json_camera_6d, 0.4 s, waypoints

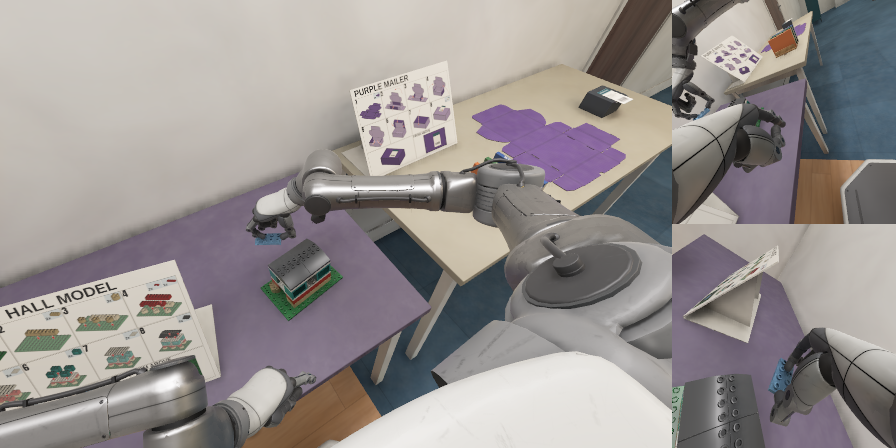R -156 34 787, -10 65 75, -99 -4 -10, 20, tips 16 26 122, 17 76 123, 7 49 68, -11 46 60. L -91 336 571, 10 68 73, -46 68 -57, 0, tips 27 -85 102, 31 -119 131, 5 -43 71, -11 -40 63. Base. Camera 779, 0 -66 -75
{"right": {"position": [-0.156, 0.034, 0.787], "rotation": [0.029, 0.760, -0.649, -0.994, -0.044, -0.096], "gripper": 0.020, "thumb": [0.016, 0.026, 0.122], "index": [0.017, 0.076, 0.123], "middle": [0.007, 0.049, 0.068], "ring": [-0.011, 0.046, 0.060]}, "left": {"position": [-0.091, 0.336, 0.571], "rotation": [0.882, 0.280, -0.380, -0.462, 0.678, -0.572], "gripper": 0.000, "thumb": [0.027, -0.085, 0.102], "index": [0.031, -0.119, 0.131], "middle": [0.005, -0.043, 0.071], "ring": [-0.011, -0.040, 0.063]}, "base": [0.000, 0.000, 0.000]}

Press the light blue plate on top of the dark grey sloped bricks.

{"right": {"position": [-0.103, 0.023, 0.750], "rotation": [0.335, 0.711, -0.619, -0.938, 0.186, -0.293], "gripper": 0.005, "thumb": [0.017, 0.038, 0.119], "index": [0.019, 0.064, 0.119], "middle": [0.007, 0.048, 0.069], "ring": [-0.011, 0.046, 0.060]}, "left": {"position": [-0.091, 0.336, 0.571], "rotation": [0.882, 0.280, -0.380, -0.462, 0.678, -0.572], "gripper": 0.000, "thumb": [0.027, -0.085, 0.102], "index": [0.031, -0.119, 0.131], "middle": [0.005, -0.043, 0.069], "ring": [-0.011, -0.040, 0.063]}, "base": [0.000, 0.000, 0.000]}
